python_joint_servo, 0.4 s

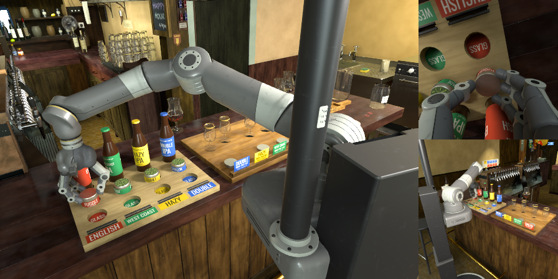R joints -34 67 51 61 -74 84 -33, 448 596 69, 1 0 -100, 3 100 0, 52, tips 0 -39 175, 30 23 178, 0 36 178, -30 19 177. Torso joints 987. Base. Camera -376 403 622, 85 -25 -46, -29 -95 -4
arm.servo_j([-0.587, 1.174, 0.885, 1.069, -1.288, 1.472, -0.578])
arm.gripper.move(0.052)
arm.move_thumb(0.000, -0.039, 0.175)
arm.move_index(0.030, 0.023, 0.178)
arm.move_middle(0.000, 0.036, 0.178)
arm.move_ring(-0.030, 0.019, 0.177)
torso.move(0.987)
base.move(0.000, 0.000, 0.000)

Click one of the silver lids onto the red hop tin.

arm.servo_j([-0.597, 1.205, 0.873, 1.054, -1.289, 1.451, -0.573])
arm.gripper.move(0.036)
arm.move_thumb(0.000, -0.011, 0.166)
arm.move_index(0.030, 0.009, 0.173)
arm.move_middle(0.000, 0.021, 0.175)
arm.move_ring(-0.030, 0.007, 0.174)
base.move(0.000, 0.000, 0.001)
